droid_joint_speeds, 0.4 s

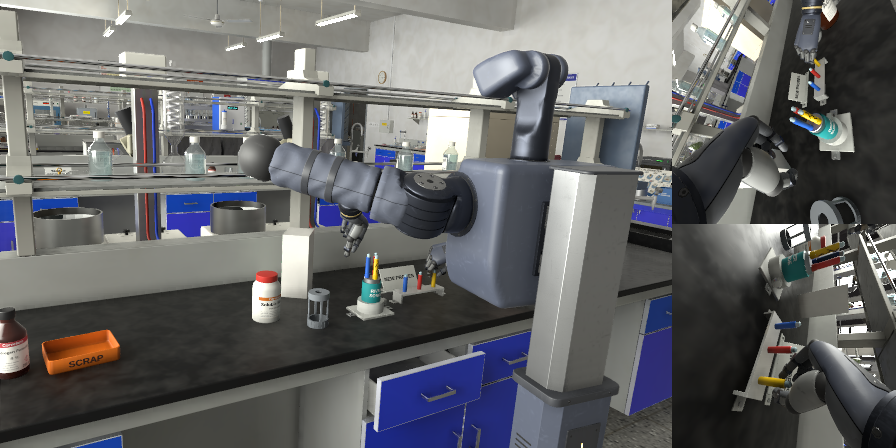R joints 55 50 -72 94 71 -33 -53, 614 -190 875, 57 -9 -82, 15 99 0, 6, tips 15 32 124, 15 61 125, 6 44 75, -10 40 66, -21 39 60. L joints 113 56 -122 126 58 -43 34, 502 172 1008, 22 15 -96, -69 73 -5, 17, tips 15 -24 124, 15 -69 125, 6 -43 73, -10 -40 66, -21 -39 59. Torso joints 716. Base. Camera -737 733 1372, 90 -37 -21, -37 -93 5

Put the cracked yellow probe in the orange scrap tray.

[0.00, 0.00, 0.00, 0.00, 0.00, 0.00, 0.00, 1.00, 0.001, 0.009, -0.003, 0.002, -0.012, -0.004, 0.000, 0.000, -0.003, 0.000, 0.000, 0.000, 0.000, 0.000, 0.000, -0.01, -0.21, 0.03, -0.01, -0.09, 0.17, -0.39, 0.91, -0.001, -0.007, 0.000, 0.000, 0.008, 0.000, 0.000, 0.000, 0.000, 0.000, 0.000, -0.002, 0.000, 0.000, 0.000, 0.000, 0.000, 0.000, 0.000]
